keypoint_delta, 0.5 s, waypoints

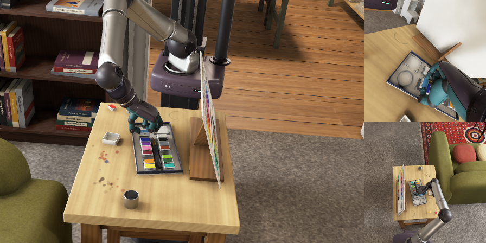R -49 791 1209, 0 100 0, 99 0 16, 15, tips 17 26 107, 17 66 108, 6 45 62, -10 43 56, -22 42 51. Base. Camera 818, 4 52 85, 100 -9 0

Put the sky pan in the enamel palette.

R500504502515500502485500498t500508497i501491496m500499501r500500500l500500500 B500500500
